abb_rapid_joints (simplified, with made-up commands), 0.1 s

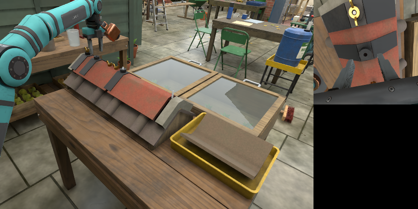R joints -25 32 52 0 96 118, 875 371 236, 0 -1 -100, 100 -5 0, 50. Base. Camera 217 -544 618, 68 49 -55, 62 -78 6
MoveAbsJ [-24.6,31.6,52.3,-0.4,95.9,117.6], v10, fine, tool0;
g_MoveTo 49.9;
Set_base [0.0,0.0,0.0];

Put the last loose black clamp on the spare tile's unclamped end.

MoveAbsJ [-24.6,31.6,52.4,-0.2,95.7,117.7], v20, fine, tool0;
Set_base [0.0,0.1,0.0];
